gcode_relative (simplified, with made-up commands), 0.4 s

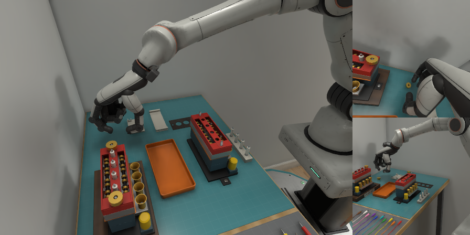R 806 -24 67, 2 16 -99, 99 -16 -1, 21, tips 24 37 155, 24 96 156, 9 62 106, -14 57 94, -30 56 85. Base. Camera 713 451 462, -13 -80 -59, -99 15 1

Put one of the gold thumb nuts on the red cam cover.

G91 G1 X26.9 Y-7.2 Z-21.3 A0.7 B0.0 C-1.1 S21.0
